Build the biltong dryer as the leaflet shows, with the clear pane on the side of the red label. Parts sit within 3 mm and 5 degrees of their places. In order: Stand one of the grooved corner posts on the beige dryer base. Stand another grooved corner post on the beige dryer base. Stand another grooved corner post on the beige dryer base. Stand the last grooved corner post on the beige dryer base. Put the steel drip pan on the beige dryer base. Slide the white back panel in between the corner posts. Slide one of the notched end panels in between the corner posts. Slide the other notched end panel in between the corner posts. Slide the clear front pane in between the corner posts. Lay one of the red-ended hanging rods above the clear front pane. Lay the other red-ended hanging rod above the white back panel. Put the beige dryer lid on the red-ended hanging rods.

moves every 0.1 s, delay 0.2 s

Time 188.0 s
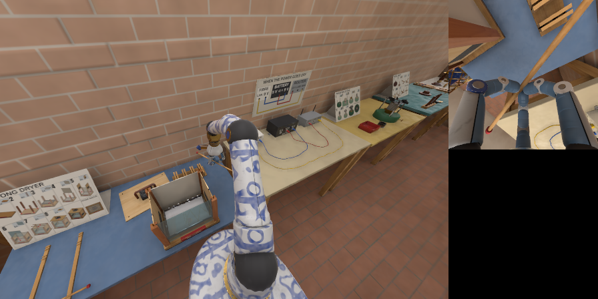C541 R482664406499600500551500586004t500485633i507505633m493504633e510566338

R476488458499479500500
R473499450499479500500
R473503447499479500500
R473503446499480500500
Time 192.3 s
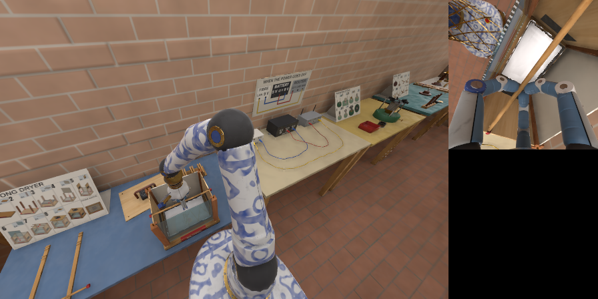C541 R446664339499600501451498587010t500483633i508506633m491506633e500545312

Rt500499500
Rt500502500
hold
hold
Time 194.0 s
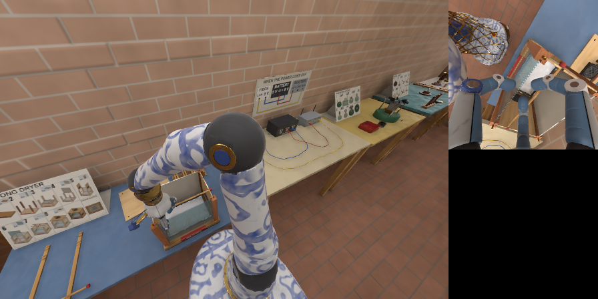C541 R436648310499600501452498588029t500478633i519511633m481511633e500537292

R466533465e457520521
R466544477e450528523
R466550483499501501500
R467551485
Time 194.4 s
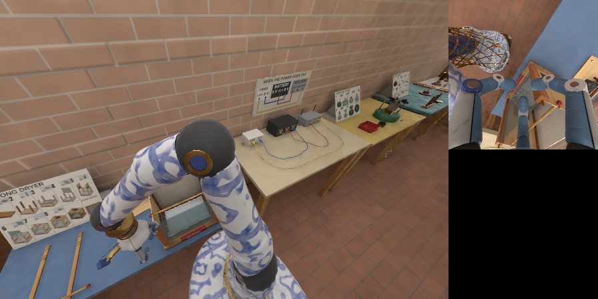C541 R423656290500600501453499589029t500478633i519511633m481511633e486542296

R467551487
R467552487500501501500
R467551488
R469548489
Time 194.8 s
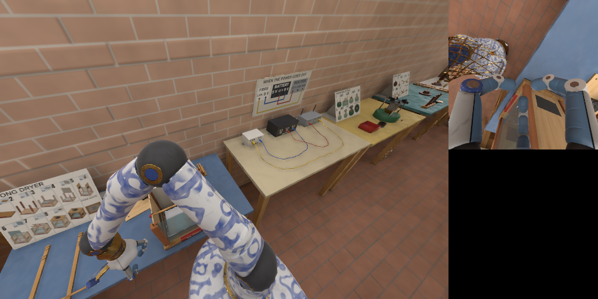C541 R408678283501600500455500589029t500478633i519511633m481511633e463558300

R477537491
R484526494
R492513498
hold
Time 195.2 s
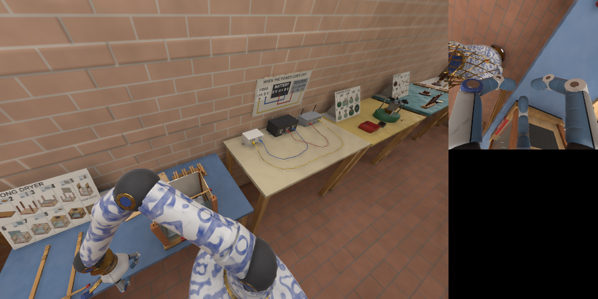C541 R396698277501600500456501590029t500478633i519511633m481511633e447576297

hold
R500500501
hold
hold
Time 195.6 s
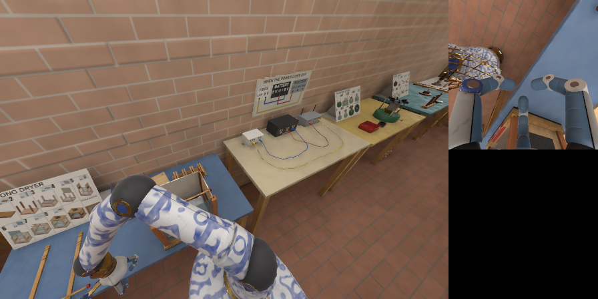C541 R393702277500600500456500590029t500478633i519511633m481511633e445578296

hold
R499500501
hold
hold
hold
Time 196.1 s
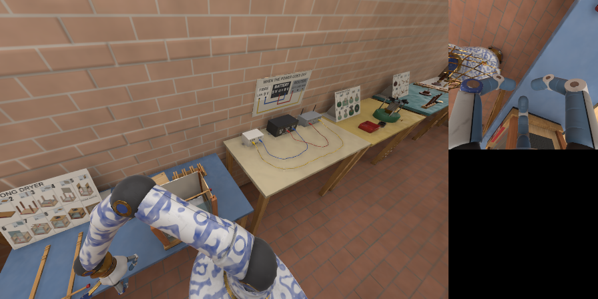C541 R393702277500600500456500590029t500478633i519511633m481511633e445579296

B500501500
B501506500
B503514500
B505522500
B507528499
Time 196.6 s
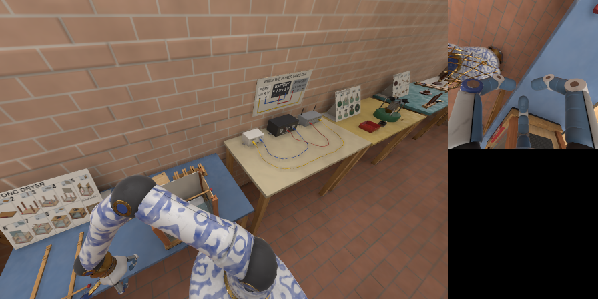C541 R393702277500600500456500590029t500478633i519511633m481511633e445579296

B508534499
B508539499
B509544499
B511548500
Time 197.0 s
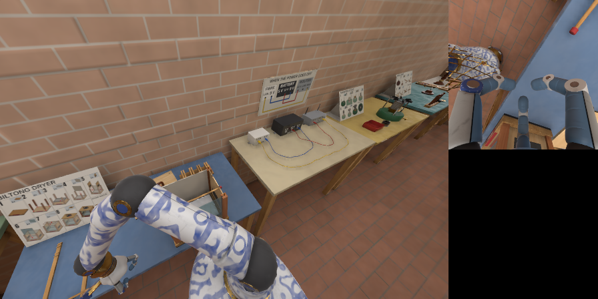C541 R393702277500600500456500590029t500478633i519511633m481511633e446579296

B512550499
B511551499
R501499500 B511552499
B511551499
